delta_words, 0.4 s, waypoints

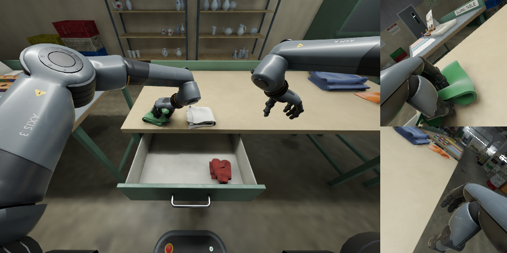R 358 328 409, 14 99 9, 99 -15 3, 64, tips 17 6 124, 27 87 125, 6 87 124, -16 87 121. L -134 414 504, -22 96 16, 93 25 -26, 26, tips 17 -24 124, 25 -66 125, 6 -66 124, -14 -66 121. Base. Head 0 45. Camera 1238, 0 71 71, 100 0 0

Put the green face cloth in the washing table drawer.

R left 1 away 1 tipaway 0 open 1t500500500i500500500m500500500r500500500 L left 6 down 2 away 2 tipaway 0 close 22t500492500i499509500m500507501r500507500 B500500500
